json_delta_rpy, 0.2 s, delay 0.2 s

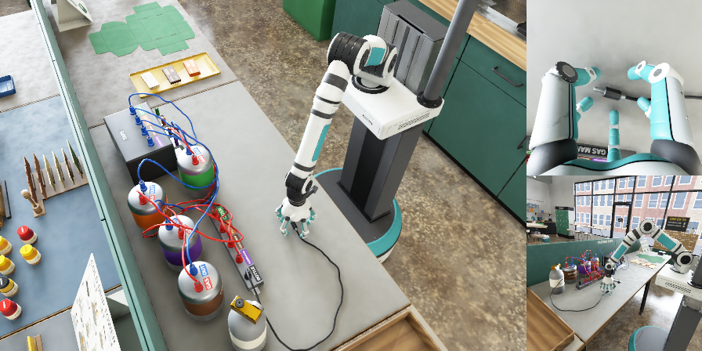R 532 260 21, 0 1 -100, 59 81 1, 78, tips 0 -45 147, 43 -14 147, 30 40 149, -26 36 147, -43 -14 147. Base. Camera 1008 910 1285, -30 -56 -78, -88 47 0

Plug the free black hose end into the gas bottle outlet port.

{"arm": {"position": {"x": 2.6, "y": 1.8, "z": 16.3}, "grip": 0.48, "middle": {"middle_x": -2.4, "middle_y": -2.6, "middle_z": -1.7}}}
